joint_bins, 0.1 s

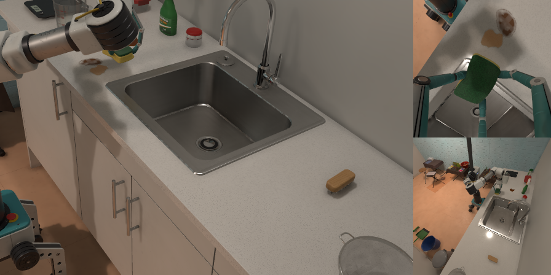R joints 130 44 -97 119 117 -93 64, 508 -135 1029, 0 0 -100, 98 19 0, 65, tips 0 -39 200, 33 21 200, -33 20 200. Torso joints 246. Base. Camera -216 -1502 1852, 50 62 -60, 81 -58 8

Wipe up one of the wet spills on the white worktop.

126 124 127 128 126 131 133 73 128 128 128 128 128 128 128 128 128 128 128 128 128
